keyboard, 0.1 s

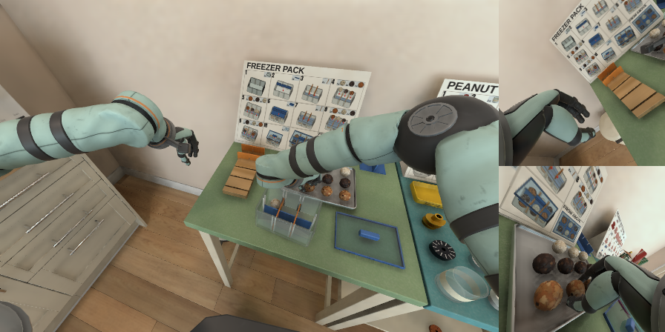R 175 477 366, 26 96 10, 90 -28 34, 16, tips 13 20 105, 13 60 105, 5 37 62. L -165 348 368, 0 100 0, -18 0 -98, 18, tips 12 -24 105, 20 -55 105, 5 -54 105. Base. Camera 501, -2 72 69, 100 2 0

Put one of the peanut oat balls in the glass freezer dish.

R> x16 thumb 0 2 0 index 0 -2 0 middle 0 0 -1
